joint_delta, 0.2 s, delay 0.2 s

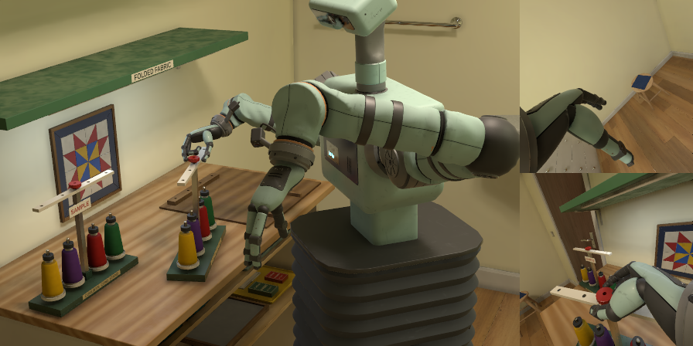R joints -30 43 43 124 112 -67 49, 309 -425 284, 35 75 -57, 91 -42 0, 21, tips 12 16 105, 13 63 106, 5 36 62. L joints 3 110 18 101 113 -102 92, 409 521 471, 0 0 -100, -71 -71 0, 81, tips 13 10 103, 18 -89 104, 3 -90 105. Torso joints 321. Base. Camera 705 1481 948, -27 -90 -34, -95 30 -3

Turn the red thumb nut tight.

R480485532487545473469501t500500500i500499499m500500500 L501497501502500496502500 B500500500
